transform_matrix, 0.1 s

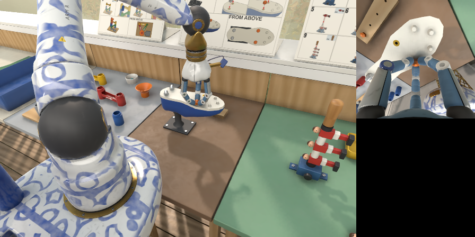R 456 -45 165, 1 1 -100, -95 -30 -1, 11, tips 0 -13 145, 12 7 146, -12 7 146. Base. Camera -114 -328 589, 67 42 -61, 49 -87 -7
matrix: 0.304 -0.953 0.006 0.456 -0.953 -0.303 0.014 -0.045 -0.012 -0.010 -1.000 0.165; gripper: 0.011; thumb: 0.000 -0.013 0.145; index: 0.012 0.007 0.146; middle: -0.012 0.007 0.146
base: 0.000 0.000 0.000

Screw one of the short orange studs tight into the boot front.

matrix: 0.069 -0.998 0.006 0.457 -0.998 -0.069 0.013 -0.045 -0.012 -0.007 -1.000 0.166; gripper: 0.000; thumb: 0.000 -0.007 0.142; index: 0.002 0.002 0.141; middle: -0.003 0.001 0.141
